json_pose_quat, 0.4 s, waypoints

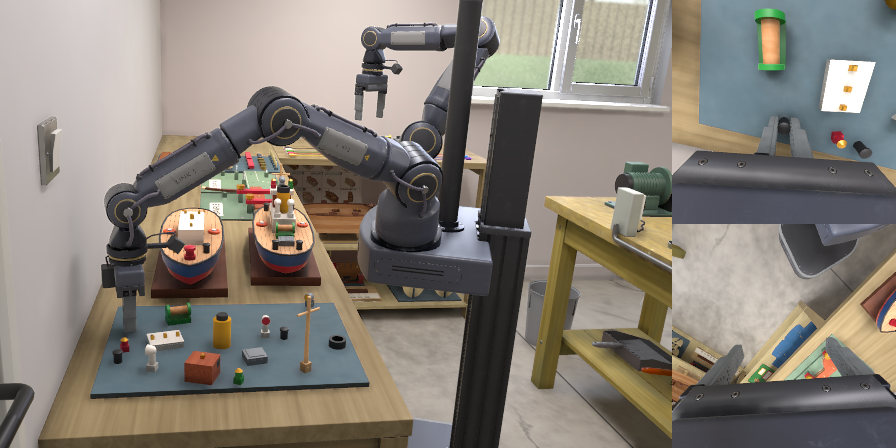R 228 -420 325, 0 1 -100, 43 90 1, 110. L 533 541 26, 0 0 -100, -52 86 0, 15. Base. Camera 4 1571 563, 15 -95 -28, -98 -17 6
{"right": {"position": [0.228, -0.420, 0.325], "rotation": [0.000, 0.219, 0.976, 0.003], "gripper": 0.110}, "left": {"position": [0.533, 0.541, 0.026], "rotation": [0.003, 0.269, -0.963, 0.001], "gripper": 0.015}, "base": [0.000, 0.000, 0.000]}

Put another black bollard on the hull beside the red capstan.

{"left": {"position": [0.538, 0.453, 0.107], "rotation": [0.000, 0.236, -0.972, 0.000], "gripper": 0.000}}
